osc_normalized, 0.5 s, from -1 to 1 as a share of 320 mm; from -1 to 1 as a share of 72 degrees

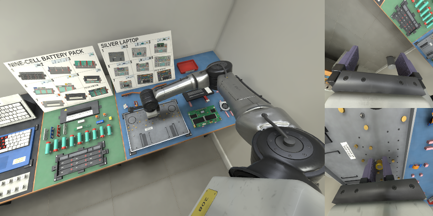R 453 -231 36, 0 1 -100, 87 -50 -1, 20. L 511 403 417, 0 0 -100, 0 -100 0, 94. Base. Head -48 62. Camera 203 -48 695, 31 -35 -88, -74 -67 0

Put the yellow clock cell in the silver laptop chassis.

[0.000, 0.001, -0.025, -0.005, -0.005, 0.000, 0.63, 0.000, 0.000, 0.000, 0.000, 0.000, 0.000, -1.00, 0.000, 0.000, 0.000, 0.000, 0.000]
